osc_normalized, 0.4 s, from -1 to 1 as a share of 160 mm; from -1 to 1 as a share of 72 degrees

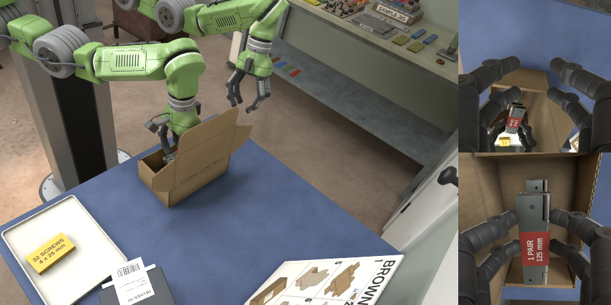R 533 -13 98, 6 -1 -100, -100 3 -6, 28, tips 19 -22 146, 18 22 146, -18 22 146, -18 -22 146. L 533 215 155, 12 -21 -97, 97 22 8, 30, tips 18 23 147, 18 -23 147, -18 -23 146, -18 23 147. Base. Camera 954 -403 700, -41 58 -71, 71 69 16

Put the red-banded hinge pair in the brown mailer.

[0.003, 0.000, -0.042, 0.001, 0.002, -0.001, 0.80, 0.000, 0.000, 0.000, 0.000, 0.000, 0.000, 0.000, 0.000, 0.000, 0.000, 0.000, 0.000, 0.000, -0.002, 0.001, 0.000, 0.000, 0.000, 0.52, 0.000, 0.000, 0.000, 0.000, 0.000, 0.000, 0.000, 0.000, 0.000, 0.000, 0.000, 0.000, 0.000, 0.000, 0.000]
